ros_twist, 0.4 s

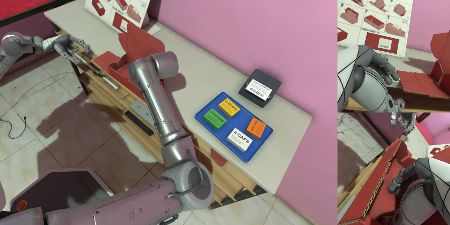R 632 14 780, 23 6 -97, -3 100 5, 48, tips 13 19 134, 25 82 136, 7 83 135, -11 43 72. L 544 310 785, 35 -73 -59, -94 -26 -24, 36, tips 15 -27 133, 25 -79 135, 7 -80 135, -11 -43 70. Base. Camera 280 -366 1372, 45 30 -84, 66 -75 9

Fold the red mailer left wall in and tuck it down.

right_twist: {linear: {x: 0.000, y: 0.000, z: 0.000}, angular: {x: 0.00, y: 0.00, z: 0.00}}
right_gripper: {position: 0.051}
right_thumb: {thumb_x: 0.000, thumb_y: 0.000, thumb_z: 0.000}
right_index: {index_x: 0.000, index_y: 0.000, index_z: 0.000}
right_middle: {middle_x: 0.000, middle_y: 0.000, middle_z: 0.000}
right_ring: {ring_x: 0.000, ring_y: 0.000, ring_z: 0.000}
left_twist: {linear: {x: -0.006, y: -0.008, z: -0.052}, angular: {x: -0.03, y: 0.11, z: 0.09}}
left_gripper: {position: 0.043}
left_thumb: {thumb_x: 0.001, thumb_y: -0.003, thumb_z: -0.001}
left_index: {index_x: 0.000, index_y: 0.000, index_z: 0.000}
left_middle: {middle_x: -0.003, middle_y: 0.003, middle_z: 0.000}
left_ring: {ring_x: 0.000, ring_y: 0.000, ring_z: 0.000}
cmd_vel: {linear: {x: 0.000, y: 0.000}, angular: {z: 0.000}}
